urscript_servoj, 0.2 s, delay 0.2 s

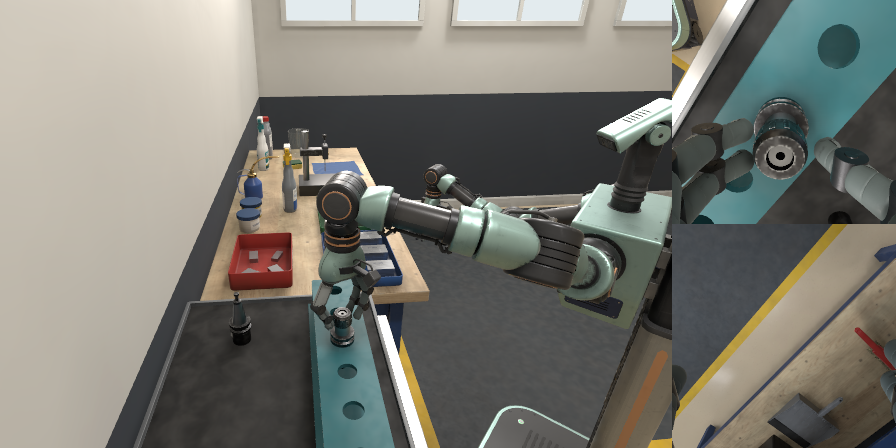R joints 57 0 58 0 -116 -90, 656 -237 842, 0 0 -100, 0 100 0, 126, tips 0 -75 146, 12 74 147, -12 74 147. L joints -4 121 63 -60 99 55, 389 660 1109, 0 0 -100, 21 98 0, 40, tips 0 29 146, 12 -28 147, -12 -28 146. Torso joints 567. Camera 14 1132 1594, 57 -69 -44, -77 -64 0
servoj([1.0030, 0.0007, 1.0137, -0.0004, -2.0163, -1.5711]) # right
rq_move(0) # right
set_thumb([0.000, -0.075, 0.146]) # right
set_index([0.012, 0.074, 0.147]) # right
set_middle([-0.012, 0.074, 0.147]) # right
servoj([-0.0737, 2.1113, 1.0999, -1.0494, 1.7354, 0.9585]) # left
rq_move(175) # left
set_thumb([0.000, 0.029, 0.146]) # left
set_index([0.012, -0.028, 0.147]) # left
set_middle([-0.012, -0.028, 0.146]) # left
set_torso([0.567])

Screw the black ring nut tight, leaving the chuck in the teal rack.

servoj([-0.0586, 2.1038, 1.1105, -1.0595, 1.7411, 1.8670]) # left
rq_move(174) # left
